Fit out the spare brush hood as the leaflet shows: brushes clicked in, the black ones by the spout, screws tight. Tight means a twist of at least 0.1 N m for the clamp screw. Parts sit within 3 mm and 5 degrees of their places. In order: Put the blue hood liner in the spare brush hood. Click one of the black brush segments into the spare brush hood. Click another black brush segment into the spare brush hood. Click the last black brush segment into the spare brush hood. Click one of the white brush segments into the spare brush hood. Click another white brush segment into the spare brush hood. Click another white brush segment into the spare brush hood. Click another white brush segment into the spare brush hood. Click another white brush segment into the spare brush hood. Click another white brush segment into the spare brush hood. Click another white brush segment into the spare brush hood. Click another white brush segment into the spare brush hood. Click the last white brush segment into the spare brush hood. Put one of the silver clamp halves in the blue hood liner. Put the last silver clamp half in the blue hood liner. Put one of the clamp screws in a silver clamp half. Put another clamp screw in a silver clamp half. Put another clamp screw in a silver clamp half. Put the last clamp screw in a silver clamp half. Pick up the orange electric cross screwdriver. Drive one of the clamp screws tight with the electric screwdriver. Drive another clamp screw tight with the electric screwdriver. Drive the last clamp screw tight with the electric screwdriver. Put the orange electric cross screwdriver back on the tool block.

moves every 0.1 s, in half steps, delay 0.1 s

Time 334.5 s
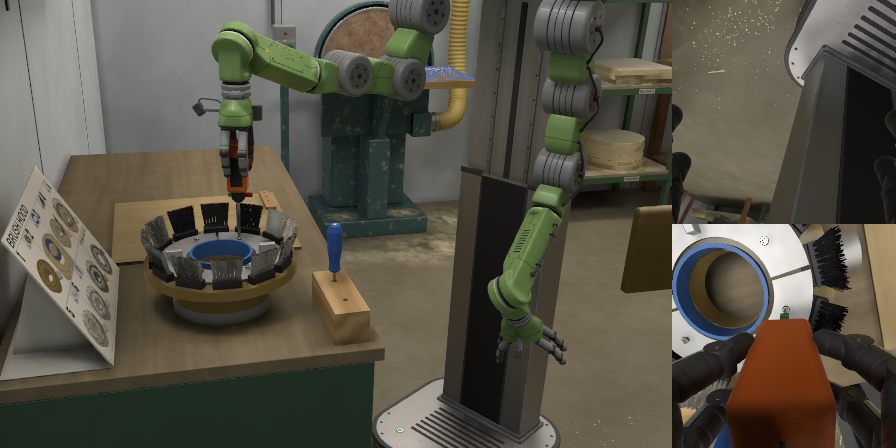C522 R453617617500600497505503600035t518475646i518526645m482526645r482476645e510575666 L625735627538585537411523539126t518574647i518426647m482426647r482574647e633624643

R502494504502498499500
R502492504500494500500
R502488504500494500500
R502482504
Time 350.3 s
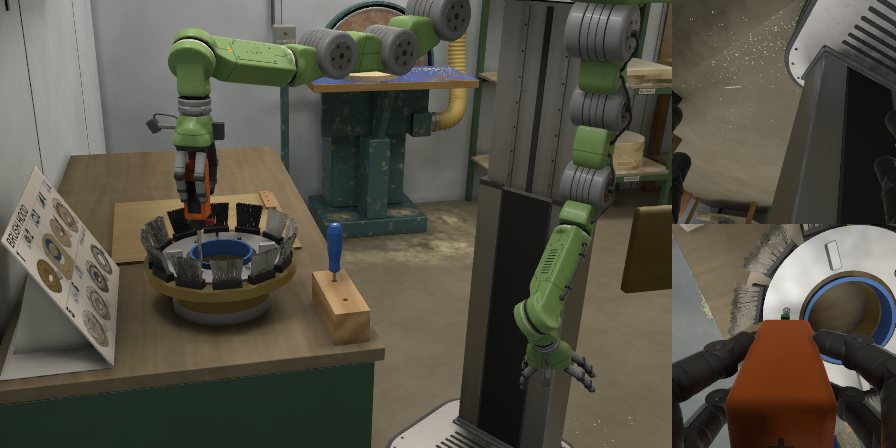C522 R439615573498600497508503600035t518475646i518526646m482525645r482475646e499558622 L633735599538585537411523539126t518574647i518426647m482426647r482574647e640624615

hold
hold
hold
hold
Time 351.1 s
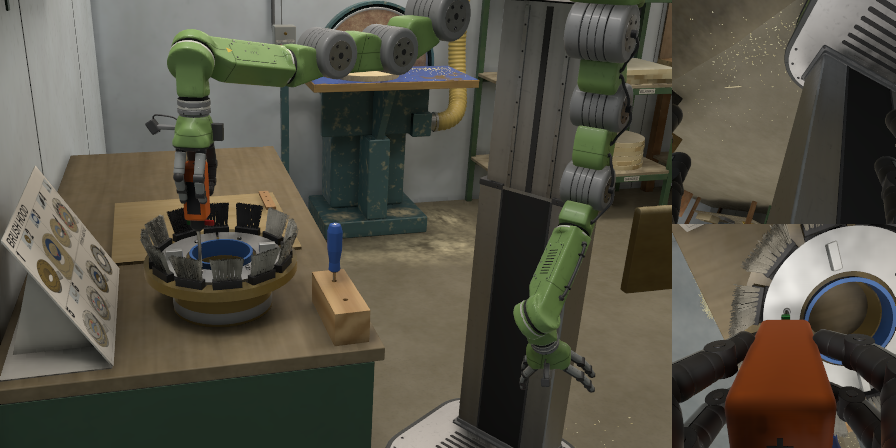C522 R439615573498600497508503600035t518475646i518526646m482525645r482475646e499558622 L633735599538585537411523539126t518574647i518426647m482426647r482574647e640624614

hold
hold
hold
hold
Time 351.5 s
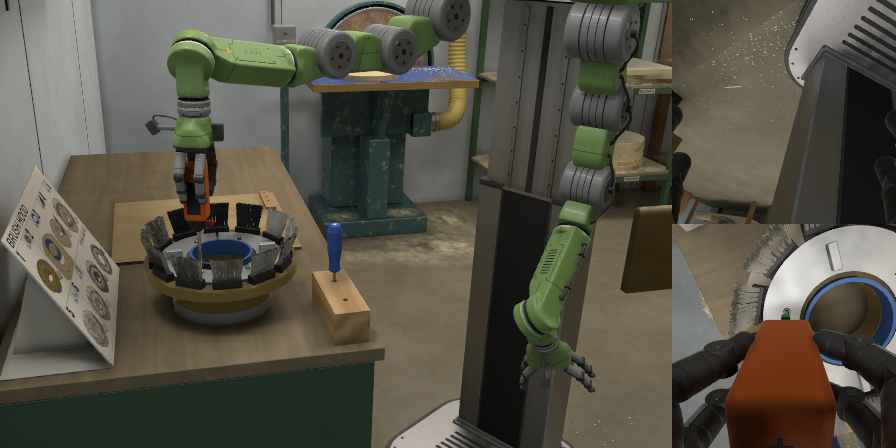C522 R439616573498600497508503600035t518475646i518526646m482525645r482475646e499558622 L633735599538585537411523539126t518574647i518426647m482426647r482574647e640624614

hold
hold
R498522496
hold
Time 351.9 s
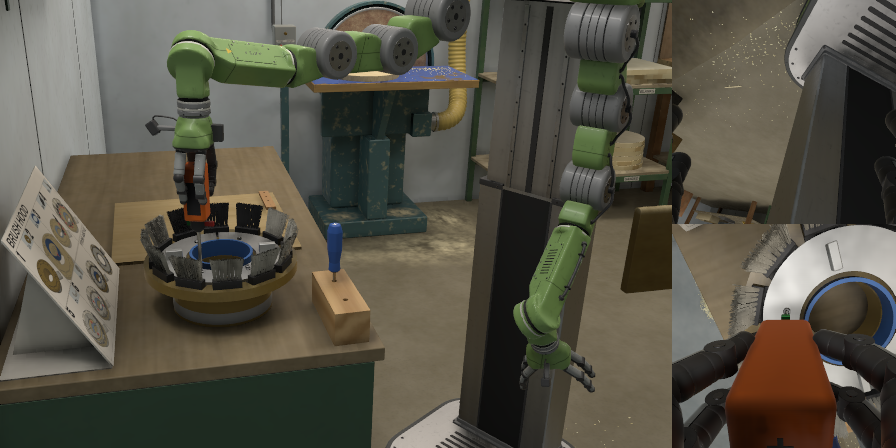C522 R439616573498600497508503600035t518475646i518526646m482525645r482475646e499558622 L633735599538585537411523539126t518574647i518426647m482426647r482574647e640624615

hold
hold
hold
hold
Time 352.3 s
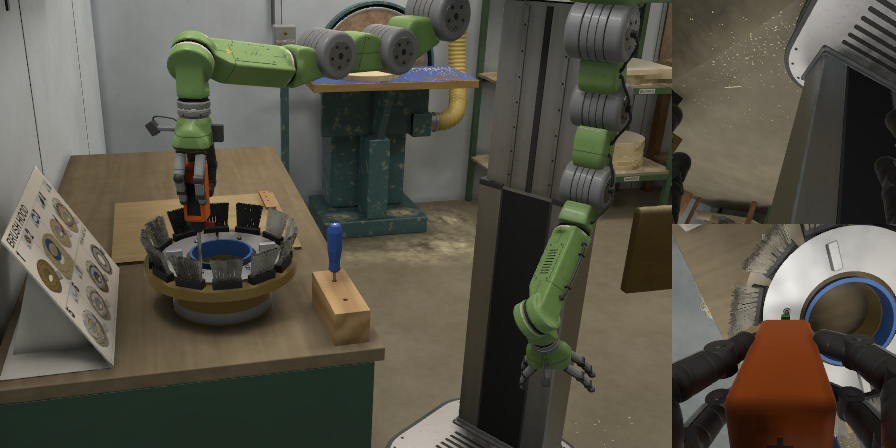C522 R439616573498600497508503600035t518475646i518526646m482525645r482475646e499558622 L633735599538585537411523539126t518574647i518426647m482426647r482574647e640624615

R501522497
hold
hold
hold
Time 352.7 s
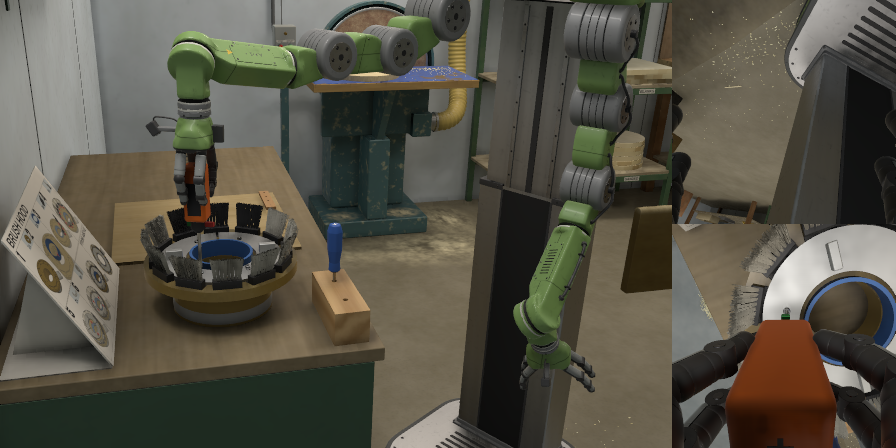C522 R439616573498600497508503600035t518475646i518526646m482525645r482475646e499558622 L633735599538585537411523539126t518574647i518426647m482426647r482574647e640624615

hold
R498520496
R498520496
hold
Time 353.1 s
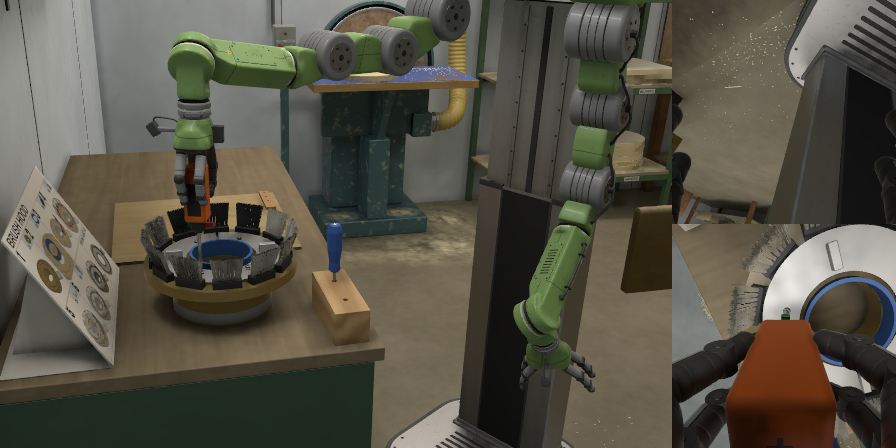C522 R439616573498600497508503600035t518475646i518526646m482525645r482475646e499558622 L633735599538585537411523539126t518574647i518426647m482426647r482574647e640624615

R498520496
hold
Ri501455476m501457477
hold
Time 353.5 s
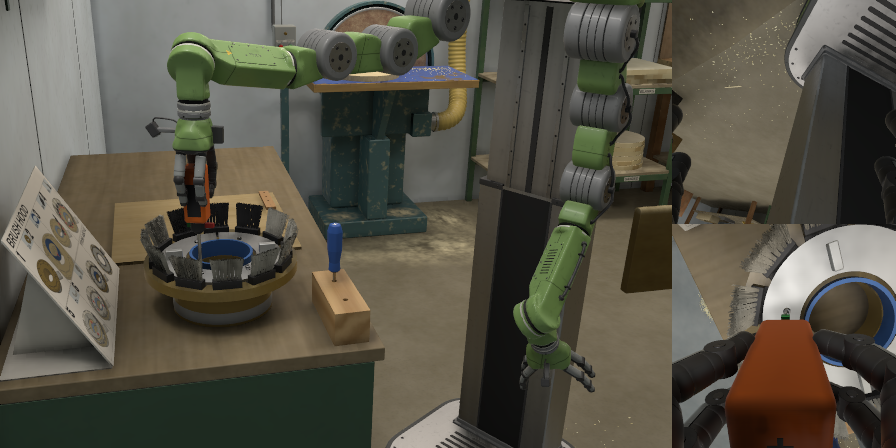C522 R439617573498600497508503600035t518475646i518526646m482525645r482475646e499558622 L633735599538585537411523539126t518574647i518426647m482426647r482574647e640624615

R498520496
hold
hold
hold
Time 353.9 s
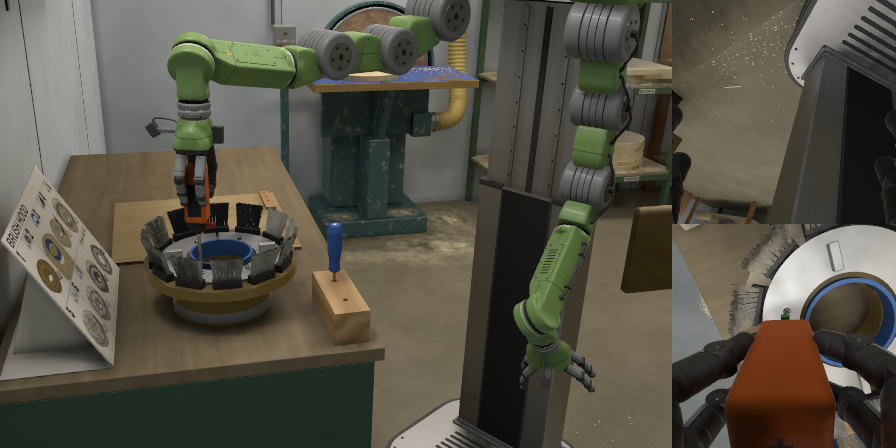C522 R439617573498600497507503600035t518475646i518526646m482526645r482475645e499558622 L633735599538585537411523539126t518574647i518426647m482426647r482574647e640624615

hold
hold
R499512498
R499504498501502497500
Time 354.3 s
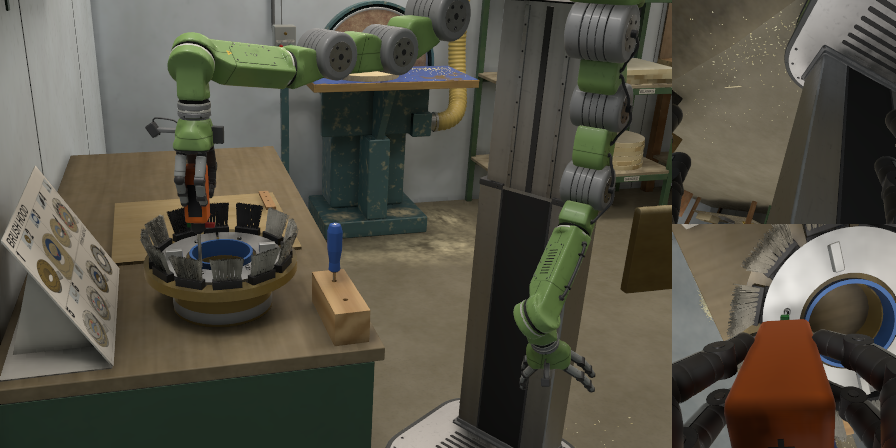C522 R439617573498600497506503600035t517475646i518525645m482526645r482476645e499558622 L633735599538585537411523539126t518574647i518426647m482426647r482574647e640624615

R498500496501498497500
R498498496502496499500
R501494497500494500500
R501490497500494500500
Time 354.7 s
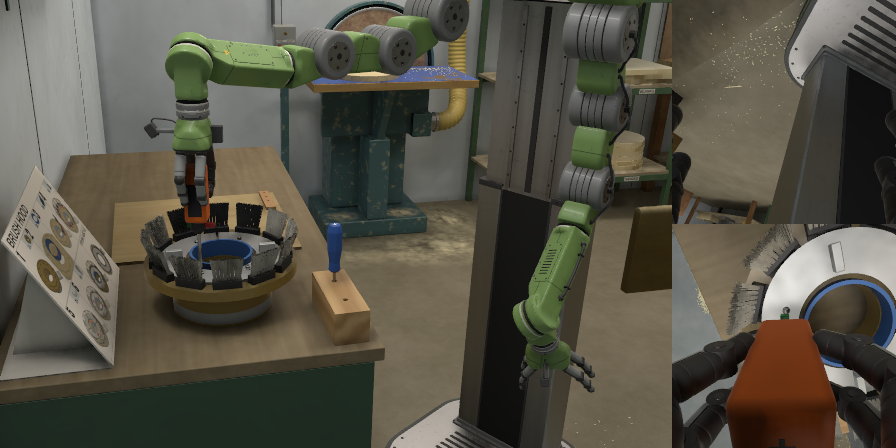C522 R439617573500600497503503600035t518475646i518526646m482526645r482475645e499557622 L632735599538585537411523539126t518574647i518426647m482426647r482574647e640624615

R500484496500496500500
R500478496501498502500
R501488497
R500498496502500499500
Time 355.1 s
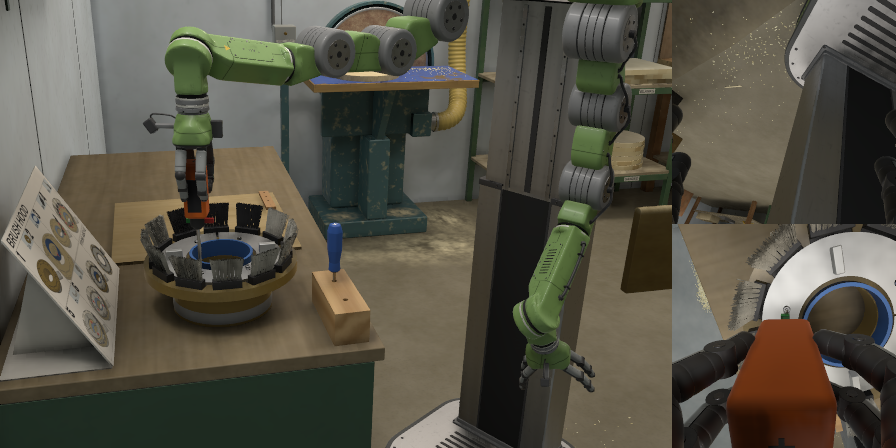C522 R439614573499600497499503600035t518475646i518526646m482526645r482475646e499557622 L633734599538585537411523539126t518574647i518426647m482426647r482574647e640624615

hold
hold
hold
hold
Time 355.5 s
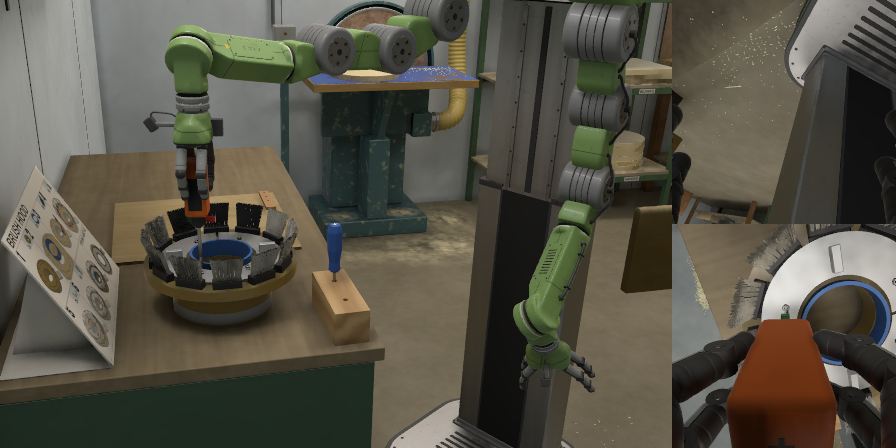C522 R439614573500600498499502600035t518475646i518526646m482526645r482475646e499556621 L632735599538585537411523539126t518574647i518426647m482426647r482574647e640624615

R504494498
R511488500
R525484502500502500500
R541482504500504500500
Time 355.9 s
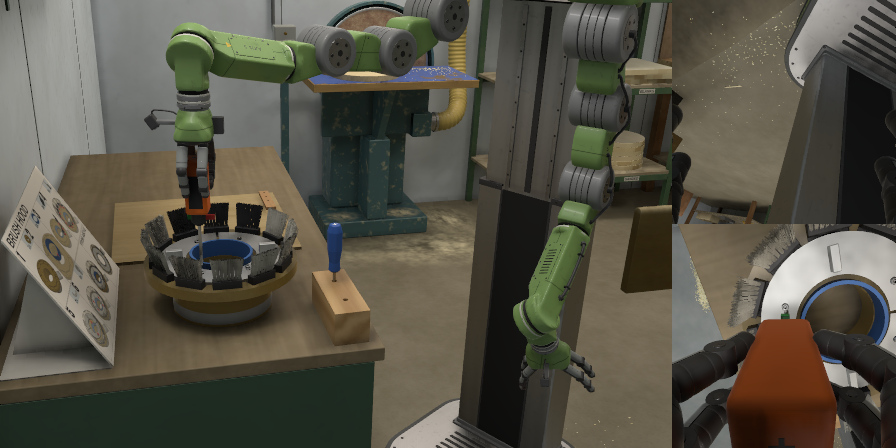C522 R440612573499600498499502600035t518475646i518526646m482526645r482475646e500556622 L633735599538585537411523539126t518574647i518426647m482426647r482574647e640624615

R559484509500506500500
R571486512500508500500
R571494512502508499500
R561500510502508499500
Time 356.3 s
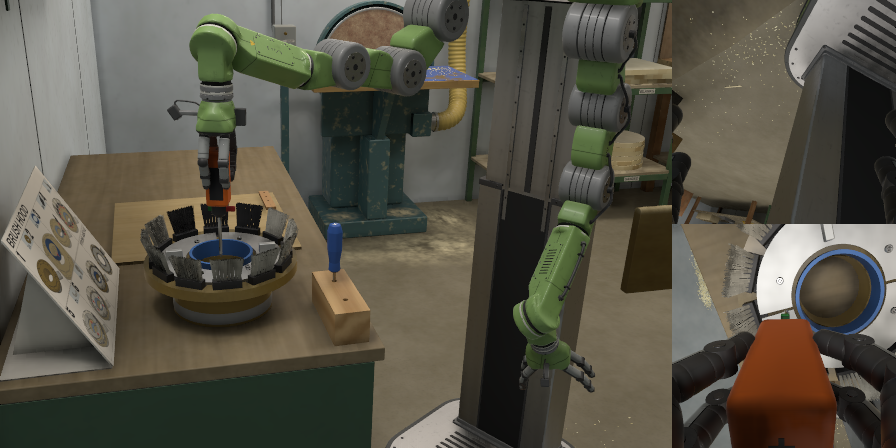C522 R451609575498600496504504600035t518475646i518526646m482525645r482475646e509564626 L633735599538585537411523539126t518574647i518426647m482426647r482574647e640624615

R542506505
R525506502
R510504498502502499500
hold
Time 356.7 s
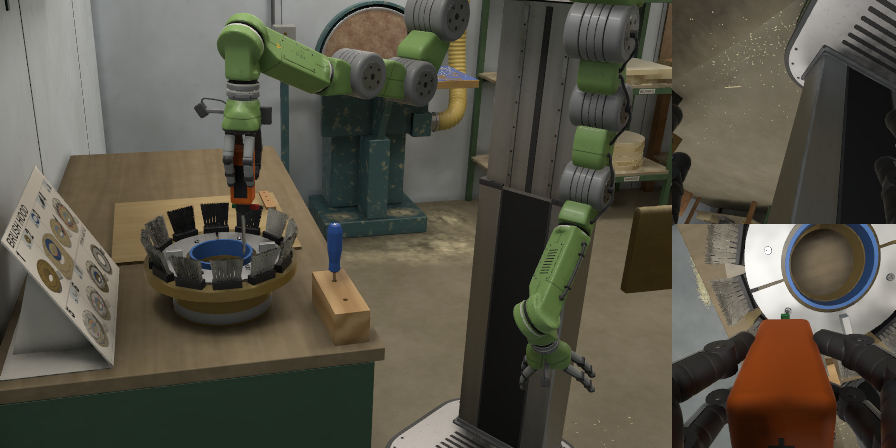C522 R461609578498600497507504600035t518475646i518526646m482525645r482475646e516569629 L633735599538585537411523539126t518574647i518426647m482426647r482574647e640624615

R500500496502500499500
R500500496
hold
R501502497
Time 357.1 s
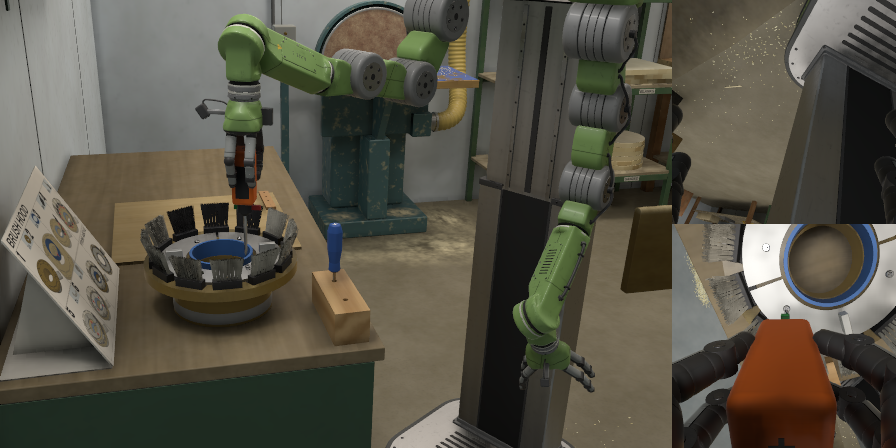C522 R461609578498600497508503600035t518475646i518526646m482525645r482475646e516569629 L632735599538585537411523539126t518574647i518426647m482426647r482574647e640624615

R501510497
R503518497499500498500
R502522495
R502522495
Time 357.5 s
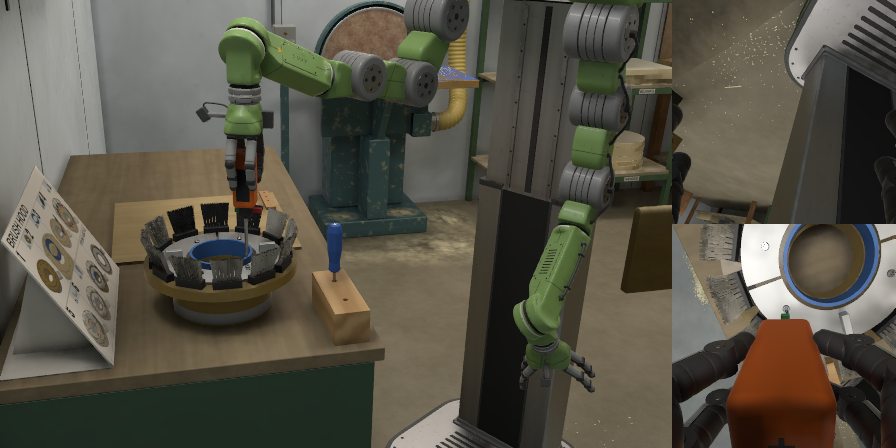C522 R462611578499600497508503600035t518475646i518526646m482525645r482475646e516570629 L633735599538585537411523539126t518574647i518426647m482426647r482574647e640624615

R500522496
R501518497
R501518497
R501522497
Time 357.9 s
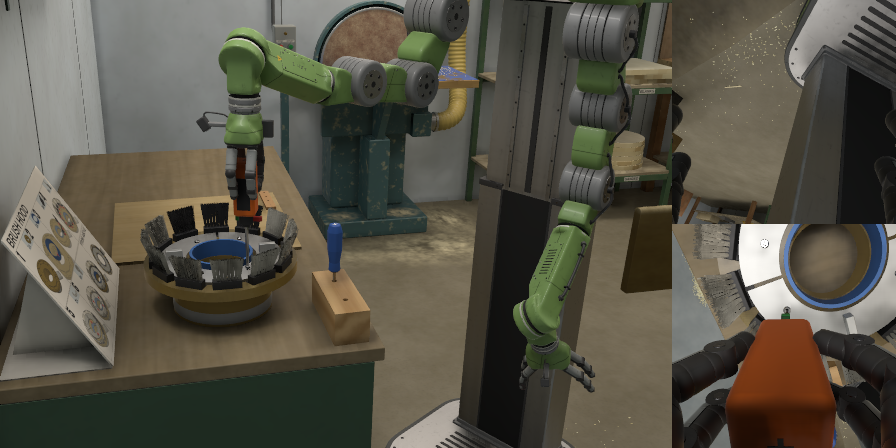C522 R462615578499600497508503600035t518475646i518526646m482525645r482475646e516573629 L633735599538585537411523539126t518574647i518426647m482426647r482574647e640624615

R500524496502500499500
hold
R498524496
hold
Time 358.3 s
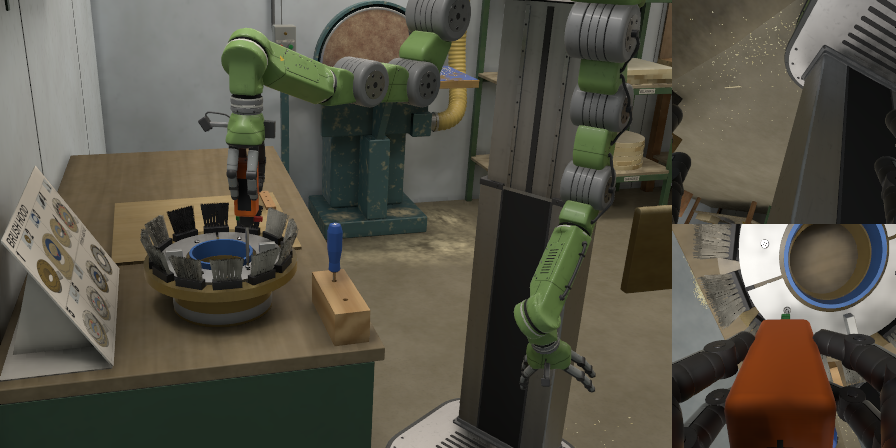C522 R462615578498600497508503600035t518475646i518526646m482525645r482475645e516573629 L633735599538585537411523539126t518574647i518426647m482426647r482574647e640624614

R499524498
hold
hold
hold
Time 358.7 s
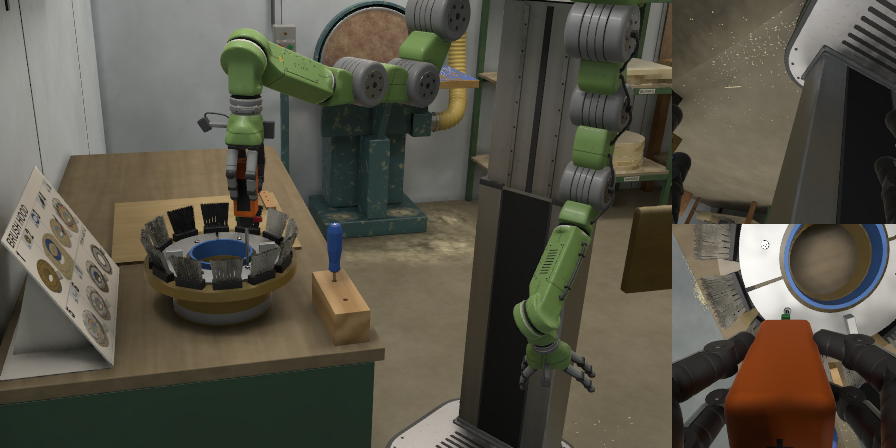C522 R462615578498600497508503600035t518475646i518526646m482525645r482475645e516573629 L633735599538585537411523539126t518574647i518426647m482426647r482574647e640624614

R498524496
hold
R501524497
hold
